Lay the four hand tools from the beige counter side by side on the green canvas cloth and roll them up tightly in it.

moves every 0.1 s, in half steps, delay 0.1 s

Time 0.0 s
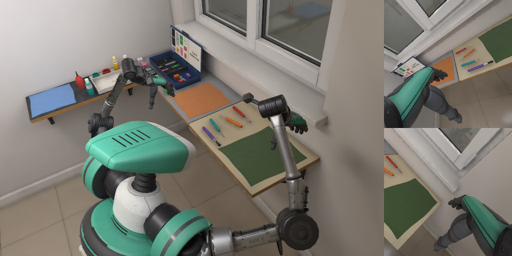C540 R558675437500600499574501568096t515488623i521606624m504606625r487607622l472604602e550686362 L450681516500600499426500432096t515512623i521394624m504394625r487393622l472396602e379698506

hold
R499494498 L499494498
R497484497e496480491 L498484499e499488498
R495470497501500498500e492462484 L497472497502500499500e496476493
R495458495e486448479 L495460495501500498500e491462488
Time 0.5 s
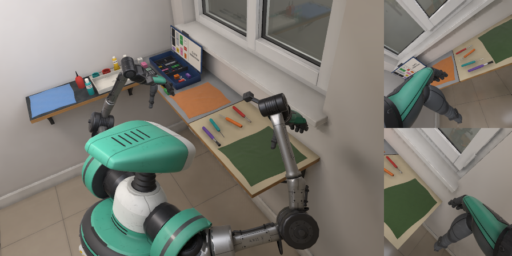C540 R558672437500600500574500568096t515488623i521606624m504606625r487607622l472604602e549682360 L450678516500600500426500432096t515512623i521394624m504394625r487393622l472396602e380696506

R495454495e484440477 L495454495e488452487
R499448498e483434482 L498448499e495448489
R500444500e482436488 L500446500e502448491
R500450500e485442489 L502452499e497450490
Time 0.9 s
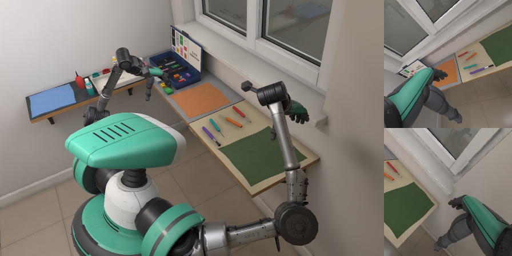C540 R557661436501600500574500568096t515488623i521606624m504606625r487607622l472604602e545668357 L449667515501600500426501432096t515512623i521394624m504394625r487393622l472396602e379685504

R500456500e486448487 L500456500e495454489
R500458500e486450487 L500458500e493456489
R500460500e487450489 L500458500e493456489
R500464500e487454489 L500462500e493460489
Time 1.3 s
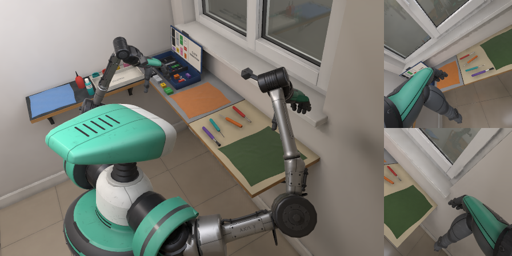C540 R557652436500600500574500568096t515488623i521606624m504606625r487607622l472604602e542657355 L449658515501600500426501432096t515512623i521394624m504394625r487393622l472396602e378675502

R500460500e487452489 L500460500e493458489
R500462500e487454489 L500462500e491458488
R500458500e487450491 L500458500e493456489
R500458500e487450491 L500458500e496456491
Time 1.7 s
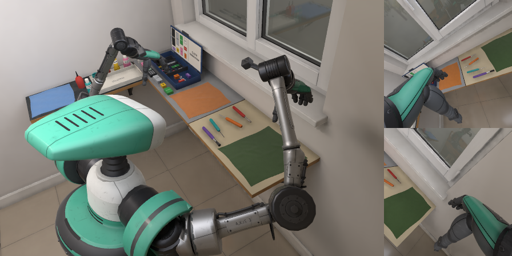C540 R557643436501600500574500568096t515488623i521606624m504606625r487607622l472604602e539646353 L449649516501600500426501433096t515512623i521394624m504394625r487393622l472396602e377666499

R500464500e489456490 L500466500e496462491
R500466500e488458493 L500466500e496462491
R501464502e488456493 L500462500e496460491
R500462500e488454495 L500462500e497460490
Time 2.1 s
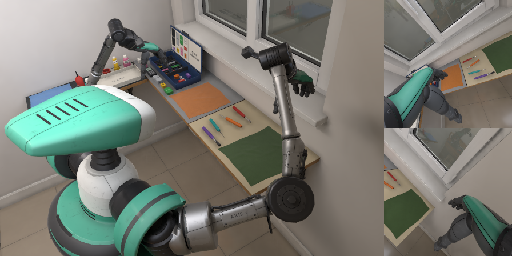C540 R558635437500600500574500568096t515488623i521606624m504606625r487607622l472604602e537637351 L449641516501600500426501432096t515512623i521394624m504394625r487393622l472396602e376657497

R500460500e488452495 L502460499e497458490
R502458501e488448495 L502456501e500454492
R502464501e488454495 L501462502e498458492
R502466499e490456494 L500466500e500462492
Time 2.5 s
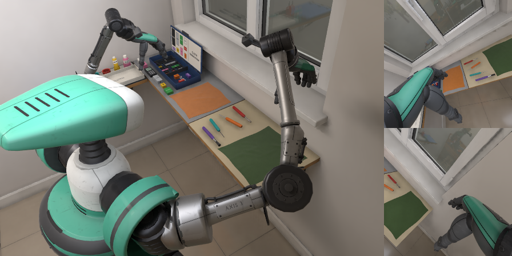C540 R558627437500600500573500568096t515488623i521606624m504606625r487607622l472604602e534626350 L449633516501600500426501432096t515512623i521394624m504394625r487393622l472396602e376648496

R502464501e490454494 L502464499e500460492
R501466502e490454494 L502466501500500500500e498462492
R500476500e492462494 L501476502e496470493
R502488499499500502500e495476497 L501488502498500501500e501484496
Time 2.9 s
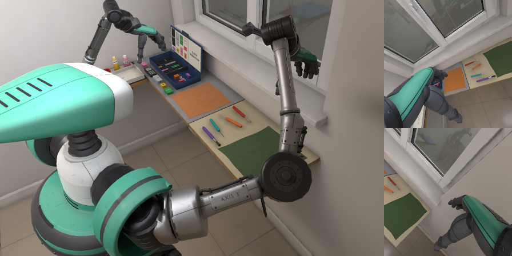C540 R558621437500600500574500568096t515488623i521606624m504606625r487607622l472604602e533619349 L450627516501600500426500432096t515512623i521394624m504394625r487393622l472396602e375642494

R502496501
R501502502500500500500
hold
hold
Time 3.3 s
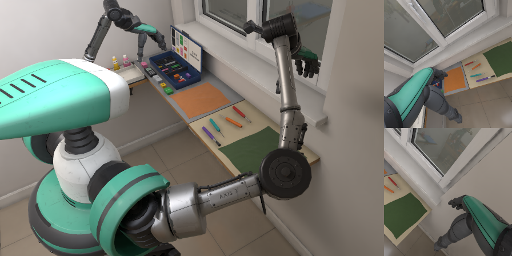C540 R558621437500600499573501568096t515488623i521606624m504606625r487607622l472604602e532616349 L450627516500600499426500432096t515512623i521394624m504394625r487393622l472396602e375641494

R499494498
hold
R497500503501500502500
R494510508504498507500
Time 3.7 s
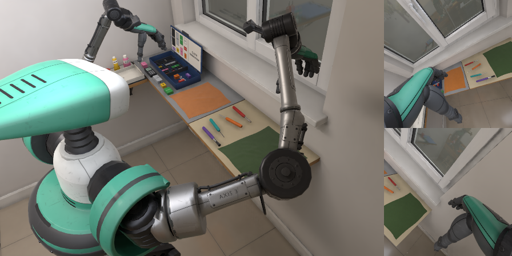C540 R558621437499600500574501568096t515488623i521606624m504606625r487607622l472604602e532616349 L450626516500600499426500432096t515512623i521394624m504394625r487393622l472396602e375641494

R487518514509494512500
R478526520515492519500
R472532526519492526500e505526488
R464538530523492533500e506528482
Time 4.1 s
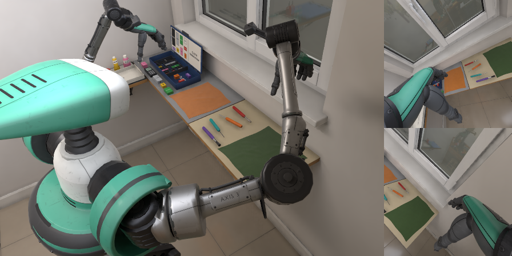C540 R553626442486599509570504571096t515488623i521606624m504606625r487607622l472604602e533621348 L450626516500600499426500432096t515512623i521394624m504394625r487393622l472396602e375640494

R455538534529494540500
R449538534531494550500
R444530531536496559500e504552474
R443520527538500567500e500554469
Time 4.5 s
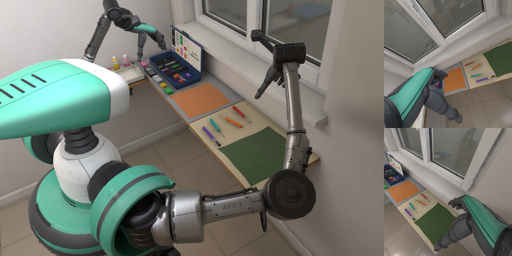C540 R541634450453584528564511576096t515488623i521606624m504606625r487607622l472604602e534630344 L450626516501600499426500432096t515512623i521394624m504394625r487393622l472396602e375640494

R443508521540504574500e498554461
R452496513540510583500
R468486504538516591500
R491476496536520600500e485560450
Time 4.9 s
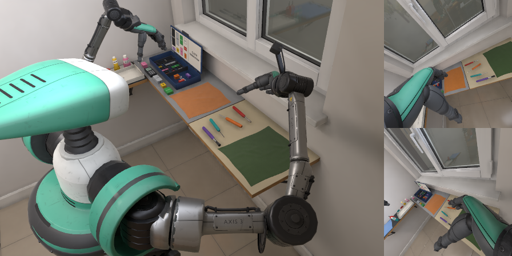C540 R530631454420534550559526576096t515488623i521606624m504606625r487607622l472604602e533643335 L450626516501600499426500432096t515512623i521394624m504394625r487393622l472396602e375640494

R515474486534524607500e482552445
R541478475531530612500e478548440
R568492466526536615500e475544436
R594512457521540621500e471538435
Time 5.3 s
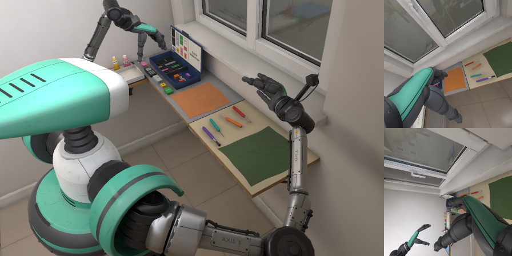C540 R536625451431469565547549574096t515488623i521606624m504606625r487607622l472604602e530650326 L450626516501600499426500432096t515512623i521394624m504394625r487393622l472396602e375640494

R610538447516544624500e469530436
R618572436511548623500e466522434
R615610427505552623500
R602642416499554622500
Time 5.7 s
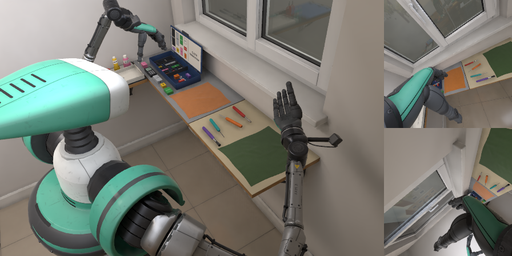C540 R565638438515432571511573567096t515488623i521606624m504606625r487607622l472604602e522657309 L450626516501600499426500432096t515512623i521394624m504394625r487393622l472396602e375640494

R581666407494558621500e469498444
R558666404495560617500e472502458
R540642413502558611500e476516477
R522614426508556603500e479530491
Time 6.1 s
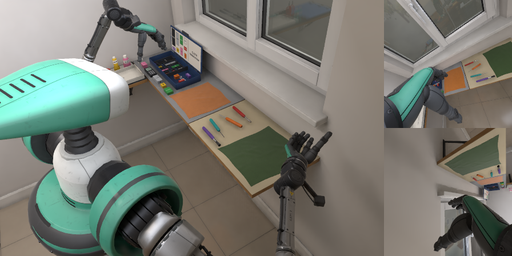C540 R580669420579471555480572567096t515488623i521606624m504606625r487607622l472604602e518657301 L450626516501600499426500432096t515512623i521394624m504394625r487393622l472396602e375640494

R498604435508552601500e479536499
R472602439505546600500e477538500
R450592443502540595500e475536498
R430584446501534591500e474536496
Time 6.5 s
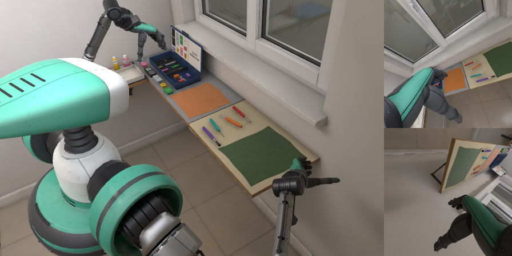C540 R577696403589542520461544581096t515488623i521606624m504606625r487607622l472604602e512665300 L450626516501600499426500432096t515512623i521394624m504394625r487393622l472396602e375640494

R417570451497528585500e474532496
R412554457496522582500e474530496
R411536459496518573500e476524496
R412524463497512567500e476520494
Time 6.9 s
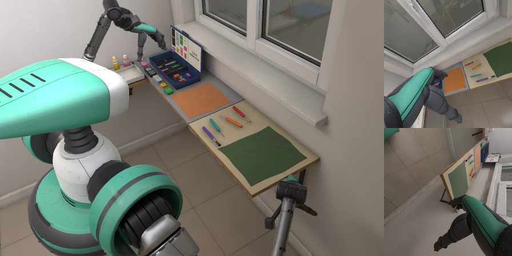C540 R557709393553585505456522587096t515488623i521606624m504606625r487607622l472604602e506671298 L450626516501600499426500432096t515512623i521394624m504394625r487393622l472396602e375640494

R417510466497508561500e478518495
R426502470497506552500e480514495
R435498473495504545500e484514496
R448492476497502536500e487510497
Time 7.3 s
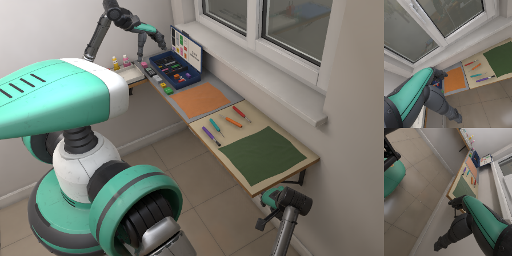C540 R541711386521598502455508589096t515488623i521606624m504606625r487607622l472604602e502673297 L450626516501600499426500432096t515512623i521394624m504394625r487393622l472396602e375640494

R460492481497500530500e489508499
R470492487499500521500
R481494490499500513500
R490498494500500506500
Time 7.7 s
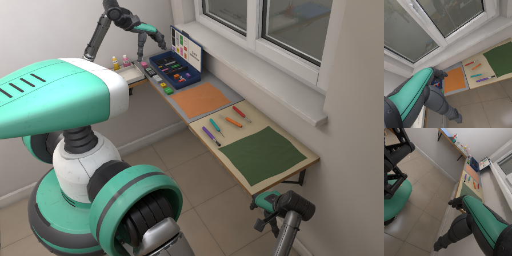C540 R532710382501600500454500589096t515488623i521606624m504606625r487607622l472604602e499675296 L450626516501600499426500432096t515512623i521394624m504394625r487393622l472396602e375640494

hold
hold
hold
B502501499
B507505495
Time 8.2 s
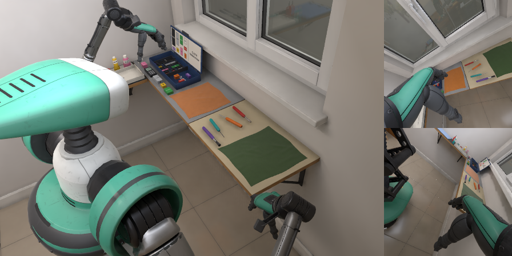C540 R532710382500600500454500589096t515488623i521606624m504606625r487607622l472604602e499675296 L450626516501600499426500432096t515512623i521394624m504394625r487393622l472396602e375640494

B514511489
R502500506 B521517483
B527521478
B533525474
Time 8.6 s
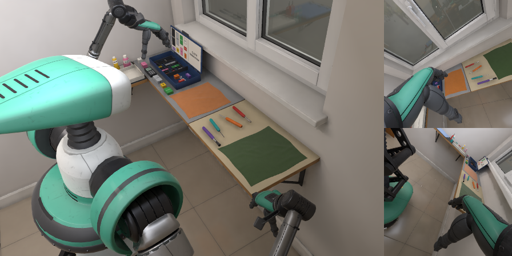C540 R533709386500600501457500590096t515488623i521606624m504606625r487607622l472604602e497675302 L457626523501600499424500435096t515512623i521394624m504394625r487393622l472396602e383640506

B538529471
B541531468
B542532466
B543532466
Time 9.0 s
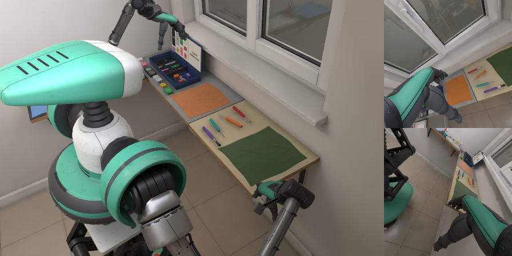C540 R537709394500600500464500593096t515488623i521606624m504606625r487607622l472604602e495675312 L471626537500600499419500441096t515512623i521394624m504394625r487393622l472396602e394640523

B542532467
B540530469
B536527472
B530523476
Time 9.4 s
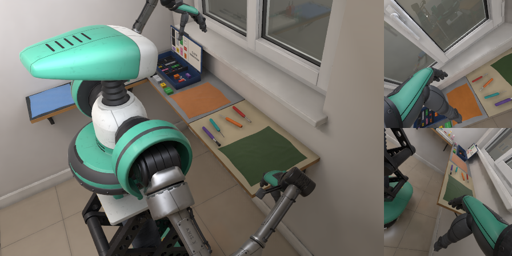C540 R544710406500600500475500597096t515488623i521606624m504606625r487607622l472604602e493675330 L493626555500600499413500450096t515512623i521394624m504394625r487393622l472396602e417640551

B524519481
L496496493502500499500 B517514487
B510508492
hold
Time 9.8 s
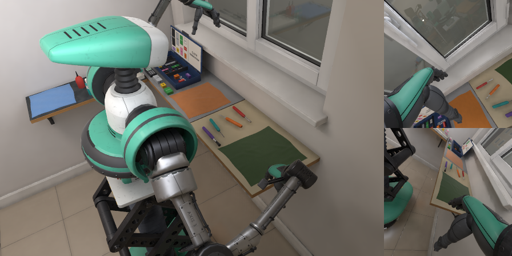C540 R548710411500600500479500598096t515488623i521606624m504606625r487607622l472604602e492675336 L505627562500600499411500455096t515512623i521394624m504394625r487393622l472396602e427640560

hold
hold
hold
hold
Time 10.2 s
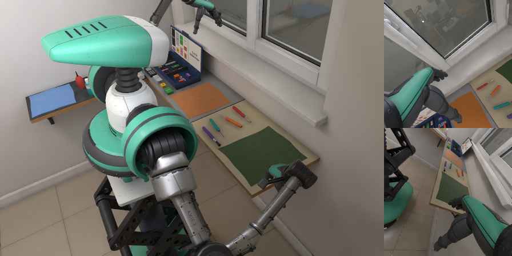C540 R547709410501600500480500598096t515488623i521606624m504606625r487607622l472604602e492675336 L505626561500600500411500455096t515512623i521394624m504394625r487393622l472396602e427640560

hold
Lr500501500
Li501500500m501500500r500518501l500505503
Li502500500r501547490l503533506
